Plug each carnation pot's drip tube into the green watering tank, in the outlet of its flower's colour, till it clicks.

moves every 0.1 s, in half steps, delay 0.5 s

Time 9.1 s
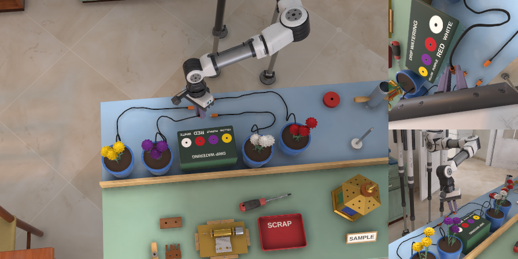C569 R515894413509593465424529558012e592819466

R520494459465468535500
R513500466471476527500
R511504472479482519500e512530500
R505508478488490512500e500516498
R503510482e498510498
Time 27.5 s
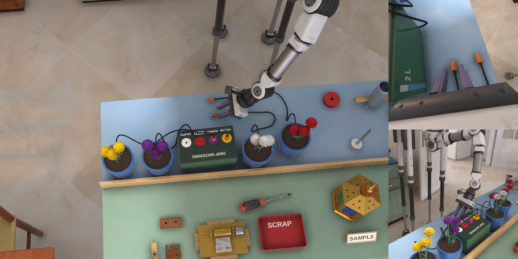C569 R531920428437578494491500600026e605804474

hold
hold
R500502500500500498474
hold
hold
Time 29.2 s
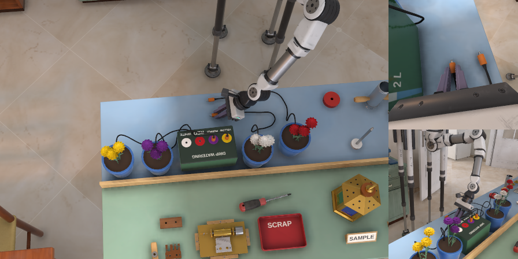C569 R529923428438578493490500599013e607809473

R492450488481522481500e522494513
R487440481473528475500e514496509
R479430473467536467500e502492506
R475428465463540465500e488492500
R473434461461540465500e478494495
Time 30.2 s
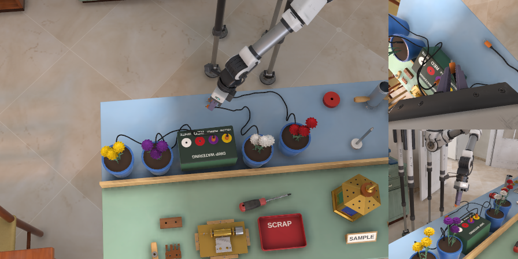C569 R522887420469592478546535582013e604791481

R472472449463540465500e481548469
R472480447461540465500e483556469
R470486447461540465500e483562469
R472496443463538465500e485562473
R472506441463538467500e477546479
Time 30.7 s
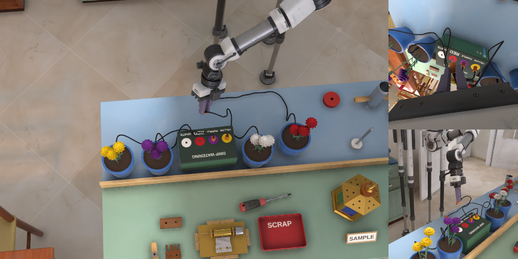C569 R513874408488587453584534542013e597796475

R472526437469532473500
R470548439477526479500
R478574459486514487500
R484588489
R489574516e484524493
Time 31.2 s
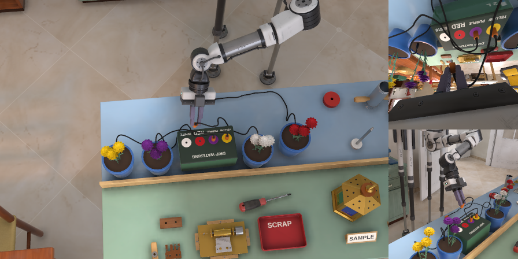C569 R506871393493570429599510501013e592811468

R493550530e488506498
R497526530e498500500
R499516524e502502500
R500506512
hold
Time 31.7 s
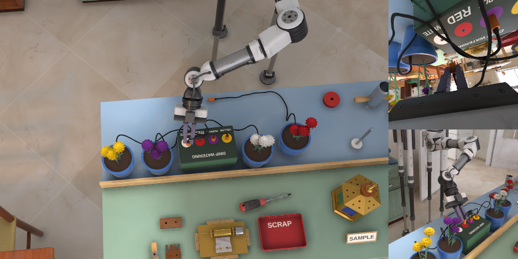C569 R501889386491563423599500488013e584821464

R500500502
hold
hold
hold
R498504500
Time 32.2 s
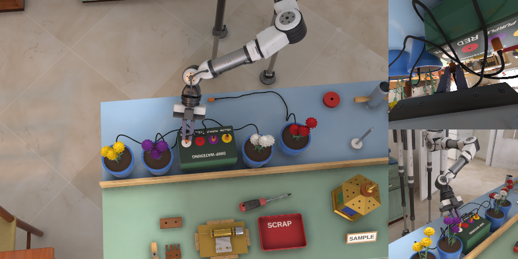C569 R500892391491563423599500488013e584821464

R496510500
R496514500
R498512500
R500510500
R500512500
R500514500
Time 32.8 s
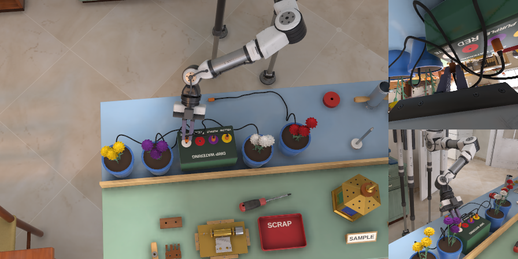C569 R500893391491563423599500488013e583822464

R500516500
R500518500
R500522500
R500526500
R500530500
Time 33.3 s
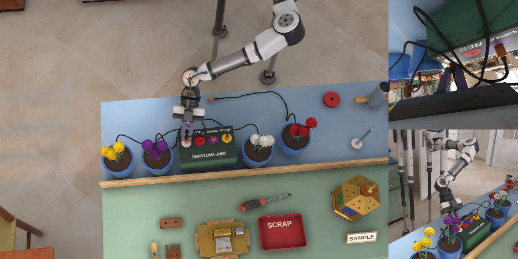C569 R500896391491563423599500488013e583824463

R500534500
R500534500
hold
hold
R500520500
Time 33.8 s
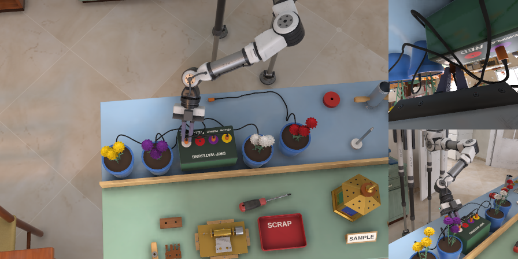C569 R500898391491561422599500489013e583826463

R500508500
R500502500
R500496500
hold
R500494500
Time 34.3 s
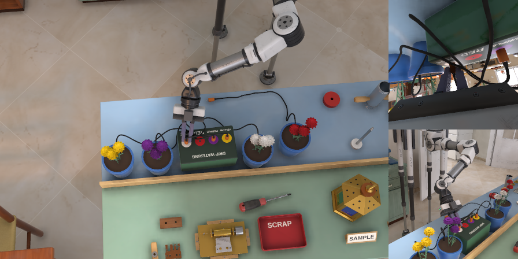C569 R500898391491561421599500489013e583826463

hold
hold
R500498500500500500500
hold
hold
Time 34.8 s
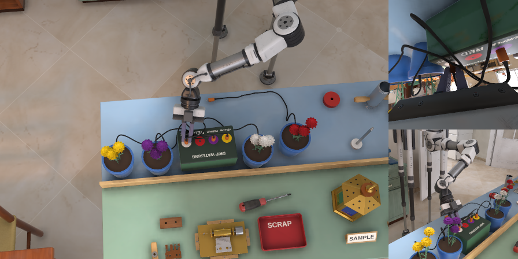C569 R500898391491563423599500488013e583825463

hold
R500500500500500500500
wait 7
R500500500500500500513
hold
hold
hold
hold
hold
hold
R503488514500498502500
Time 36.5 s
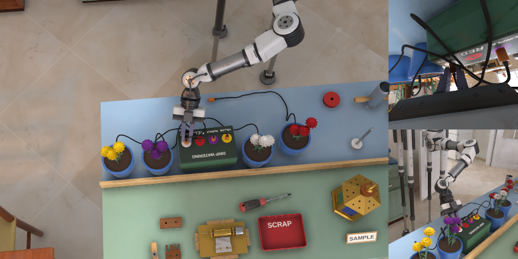C569 R500898391491564424599500489021e583825463

R507478528504494506500
R511476536515482517500
R513486539527470527500
R514496541533462533500
R518502543535460535500
R522506545535460535500
R524512547537460535500e544520508
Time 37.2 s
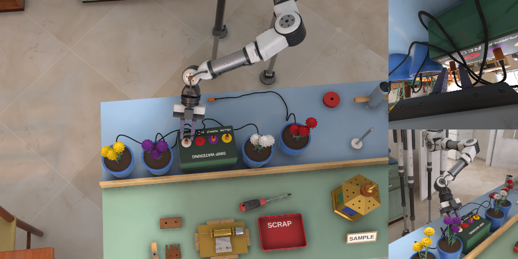C569 R500895395491565425600503492026e586824464

R528516549537458535500
R528518551535458535500
R530522553535460535500
R532524555535460535500
R534528557535460535500
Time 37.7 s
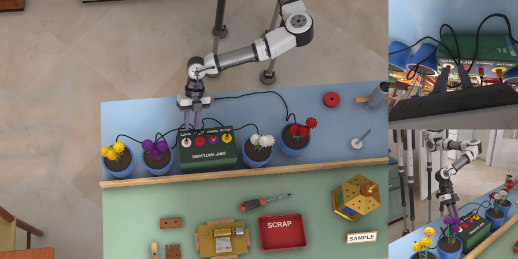C569 R504894405492581442592528526026e593827464

R536530559535460535500
R538532559537460535500
R538534559537460535500
R538536561535460535500
R538538561535460535500
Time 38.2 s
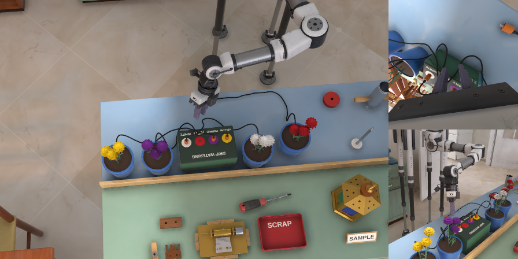C569 R513900420479592467559539571026e611839470

R536540555533462533500
R532538547531466531500
R523530535525474525500
R513522523519480519500
R506514512512486512500
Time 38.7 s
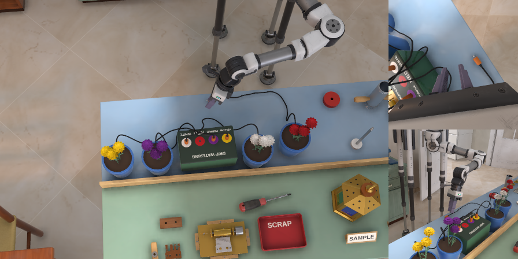C569 R523908436458589484517525595026e631857485

R504510506508492506500
R502504500504496502500
R500502500502498502500
hold
R500500500
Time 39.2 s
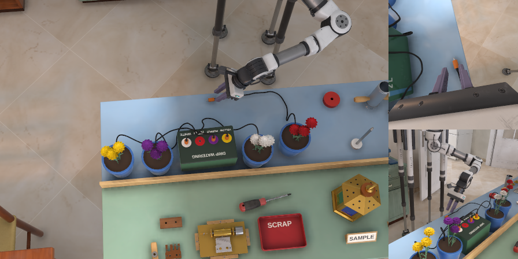C569 R529916445441580491488503599026e639871500

hold
hold
R494506500
R488512500500498500500
R480522499
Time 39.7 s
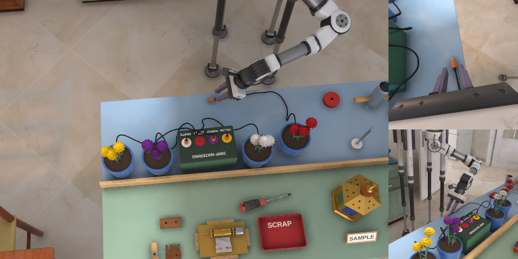C569 R529917446439579491485500599026e640872501

R478528497500496500500
R482532497
R488528500
R494516500
R498506500
R500502500
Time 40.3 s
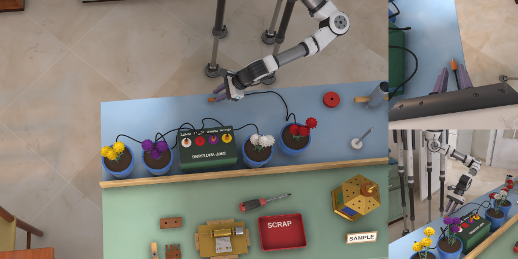C569 R527919446439579491485500599026e638873500

R500502500500500500474
hold
hold
hold
hold
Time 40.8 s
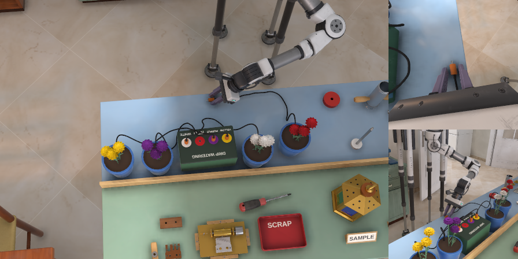C569 R524925445439579490483500599026e636876499

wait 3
R500480500500502498500
R500456500496504494500
R498426494487516485500
R496406488477528475500
R495398480469536467500
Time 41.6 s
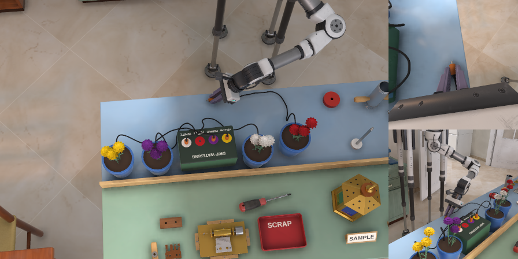C569 R524925445439578490483500599013e636876499

R493402474465540465500
R491410466465542465500
R492420458465542465500
R490428454465540463500
R490436450465540463500
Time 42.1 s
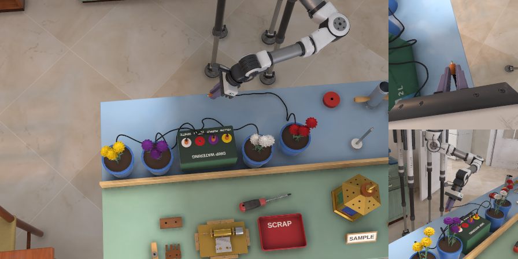C569 R524906443451586487502516599013e634859488

R488442446463540463500
R488450442463542465500
R488456440465542465500
R490462438465540463500
R491466434463540463500
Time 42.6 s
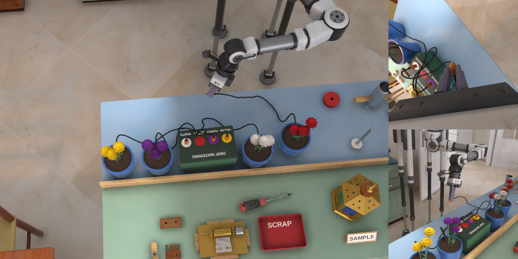C569 R521885432474593473546537581013e622834476

R489472432463540463500
R489480432465540465500
R489488432465542465500
R489496428463542465500e474480495
R489506426465540465500
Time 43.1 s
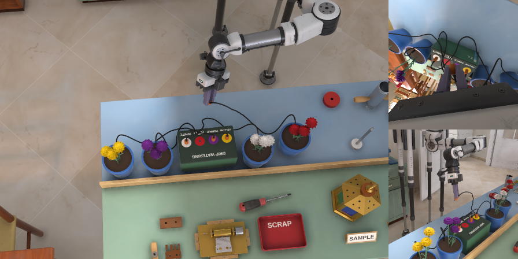C569 R518874416490586450583535544013e610819471

R489526424471534471500
R489548426477526477500
R490574448486514487500
R491588480
R492578512e488542490
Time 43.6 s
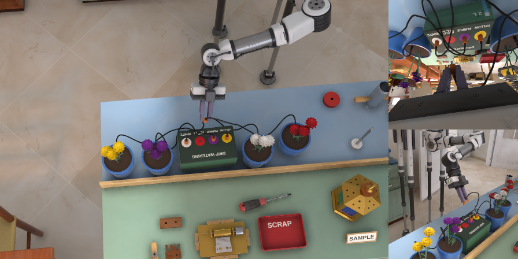C569 R515871397493569428599511501013e602813470

R495554530
R497530532
R499518524
R497508514
R498504508
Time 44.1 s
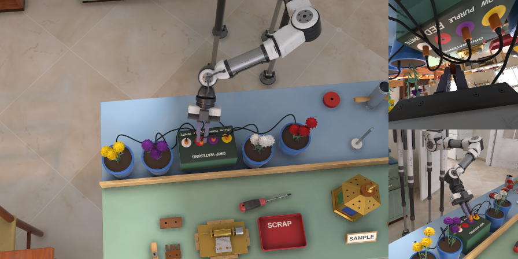C569 R513889387491562422599500489013e596824466

hold
hold
hold
hold
hold
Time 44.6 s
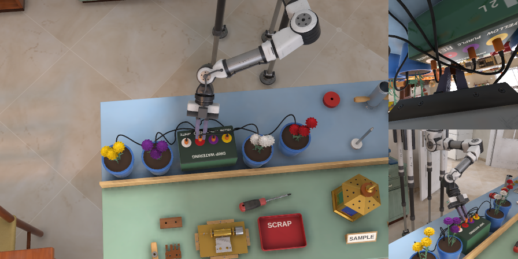C569 R512893392491562422599500489013e597826466

R500506500
R500512500
R500516500
R500514500
R500512500
R500512500
R500516500
R500516502
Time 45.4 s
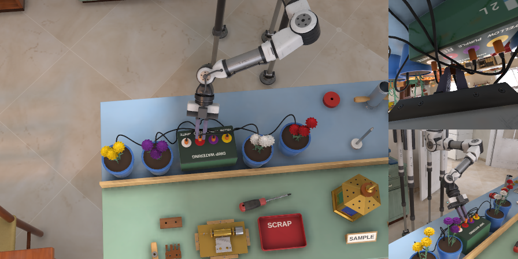C569 R512894392491562422599500489013e597827465

R500520502
R500524502
R500528500
R500532500
R500536500
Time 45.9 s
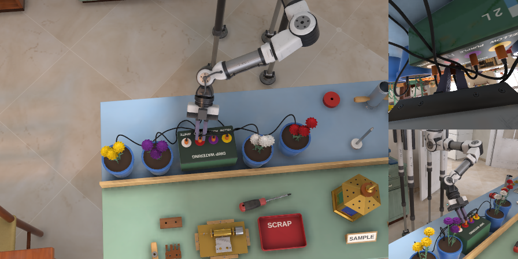C569 R512897392491562422599500489013e597829465

R500540500
hold
R500532500
hold
hold
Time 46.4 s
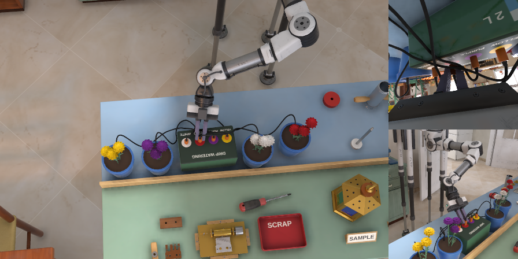C569 R512898393491560421599500489013e596831465

hold
R500520500e498496500
R500510500
R500504500
R500498500
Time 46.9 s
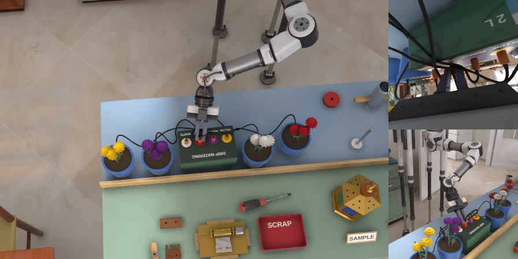C569 R512899392491560420599500489013e596831465

hold
hold
hold
hold
R500496502500500500513
hold
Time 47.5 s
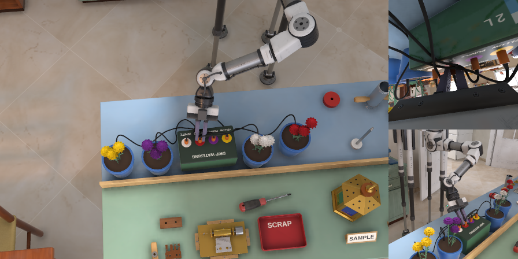C569 R512899392491562422599500489013e596829465

hold
hold
hold
hold
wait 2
R501490514
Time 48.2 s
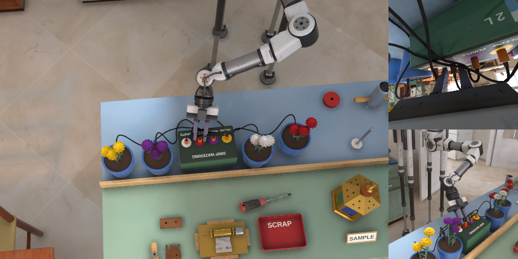C569 R512898393491562422599500489026e596829465

R505476532502500500500
R506458558508500500500
R507446576516500499516e521444515
R505442584528500497500e521432519
R505446580536500495529
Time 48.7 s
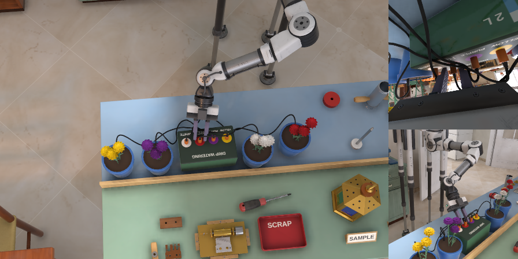C569 R512897394492562422599500489026e597828465

R503460568532500495500
R502470552522502497533
R501482534514500499500
R499488520
R500494510
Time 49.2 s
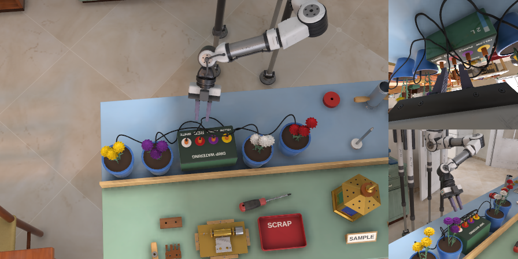C569 R514885412493575435599500489026e602815469

R500496504502500500500
hold
R500500500
hold
hold
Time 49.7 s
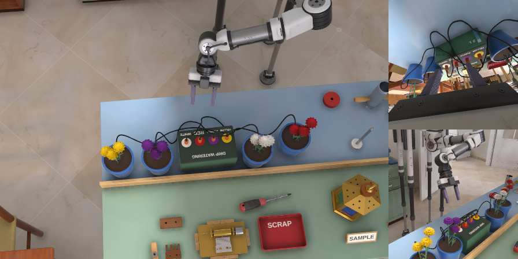C569 R514880421494582443599500489059e604811471

hold
hold
hold
hold
hold
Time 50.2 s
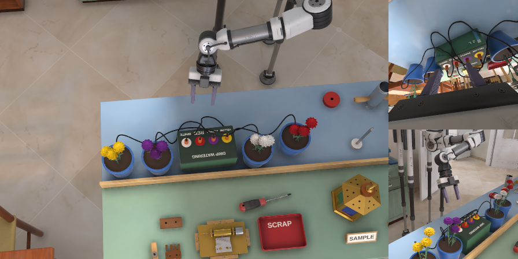C569 R514879421494583444599500489059e604811471

hold
hold
hold
hold
hold
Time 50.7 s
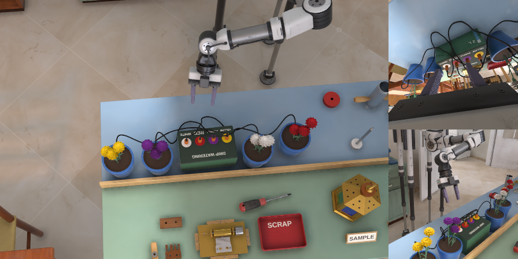C569 R514879421494583444599500489059e604811471

done
